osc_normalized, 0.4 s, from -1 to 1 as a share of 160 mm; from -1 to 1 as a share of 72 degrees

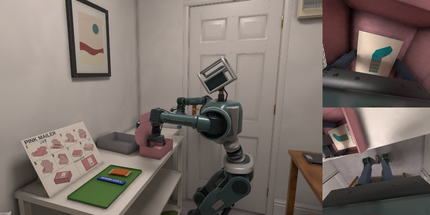R 353 -209 152, 1 26 -97, -8 -96 -26, 30. L 469 -1 15, 0 0 -100, 100 -7 0, 110. Base. Camera -57 1318 574, 34 -93 -17, -94 -34 -1

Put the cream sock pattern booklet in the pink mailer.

[0.000, 0.000, 0.000, 0.000, 0.000, 0.000, 0.45, -0.004, 0.000, 0.138, 0.000, 0.000, 0.000, -0.99, 0.000, 0.000, 0.000]
